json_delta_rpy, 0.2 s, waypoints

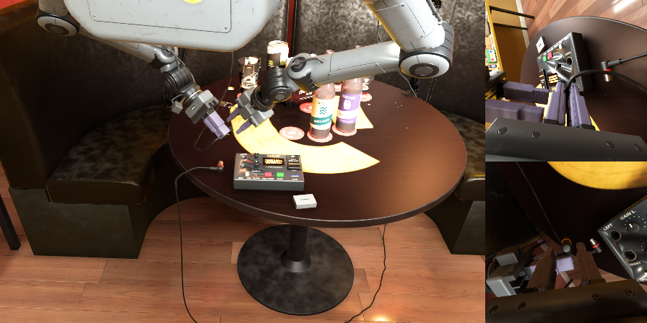R 365 1 905, 24 60 -76, -29 -71 -64, 34. L 349 39 879, -23 -73 -64, 25 59 -77, 10. Camera -668 -276 1510, 80 20 -57, 25 -97 1

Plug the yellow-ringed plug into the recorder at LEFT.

{"right": {"position": {"x": 3.4, "y": 4.7, "z": -7.0}, "grip": 0.29}, "left": {"position": {"x": -0.1, "y": -0.1, "z": 0.1}, "grip": 0.00}}
